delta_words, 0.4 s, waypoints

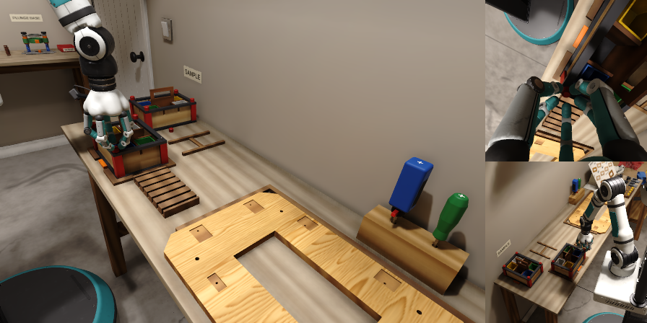R -325 367 689, 0 100 1, 96 -1 28, 29, tips 0 -22 146, 20 -5 145, 13 19 147, -12 18 146, -20 -6 145. Base. Camera 484, 3 51 86, 100 -7 0

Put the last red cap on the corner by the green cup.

R left 1 up 9 close 3t500501500i500498502m500497500r501498500l500499501 B500500500
